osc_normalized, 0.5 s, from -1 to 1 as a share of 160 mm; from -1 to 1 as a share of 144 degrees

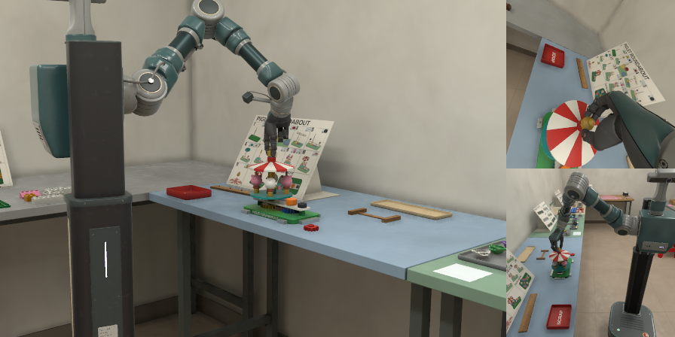R 105 -574 191, 0 -1 -100, 95 -31 0, 19, tips 15 31 124, 24 65 125, 6 64 125, -10 40 62, -21 39 56. Base. Camera -1556 307 424, 89 -44 -15, -44 -90 0

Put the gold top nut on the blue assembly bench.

[0.003, -0.004, -0.002, -0.001, 0.004, 0.414, 0.92, -0.007, -0.003, 0.001, -0.004, -0.007, -0.002, 0.001, 0.003, -0.005, 0.001, 0.003, -0.017, -0.004, 0.002, -0.017, 0.000, 0.000, 0.000]
